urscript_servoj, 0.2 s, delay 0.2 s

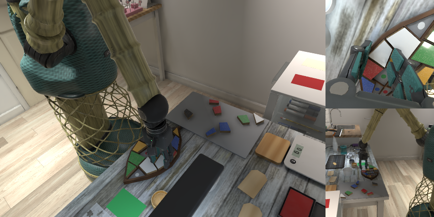R joints 141 10 -16 114 6 -26 73, 643 -416 52, 0 0 -100, -99 12 0, 42. Torso joints 532. Camera 868 -811 668, -34 68 -65, 93 36 -10
servoj([2.4695, 0.1668, -0.2814, 1.9949, 0.1004, -0.4565, 1.2818])
rq_move(160)
set_torso([0.532])

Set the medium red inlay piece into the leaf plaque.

servoj([2.4722, 0.0947, -0.2122, 1.9831, 0.1196, -0.4840, 1.2959])
